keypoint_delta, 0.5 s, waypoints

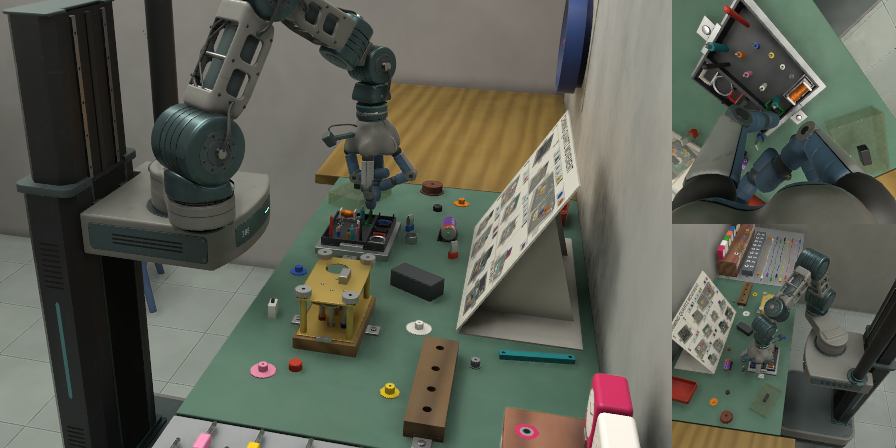R 84 553 1402, 5 100 -3, 24 2 97, 27, tips 0 -22 157, -23 0 98, 0 24 157, -21 0 124. Base. Camera 617, 1 40 92, 100 -2 0

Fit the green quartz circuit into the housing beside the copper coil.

R503482483498500497500500505t500499501i500500500m500500500r500500500 B500500500
